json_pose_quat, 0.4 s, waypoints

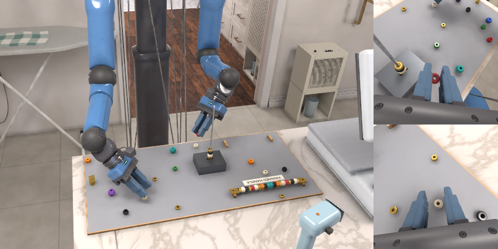R 621 -159 55, 35 61 -71, 87 -50 0, 30. L 440 69 119, 38 -59 -71, -84 -54 -1, 17. Base. Camera 1511 -282 921, -79 23 -57, 25 97 3
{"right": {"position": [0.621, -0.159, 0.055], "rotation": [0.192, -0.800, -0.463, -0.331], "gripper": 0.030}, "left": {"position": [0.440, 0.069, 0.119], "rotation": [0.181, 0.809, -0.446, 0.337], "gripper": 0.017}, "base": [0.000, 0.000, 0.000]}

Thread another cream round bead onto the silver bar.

{"left": {"position": [0.455, 0.106, 0.213], "rotation": [0.178, 0.819, -0.426, 0.339], "gripper": 0.012}}
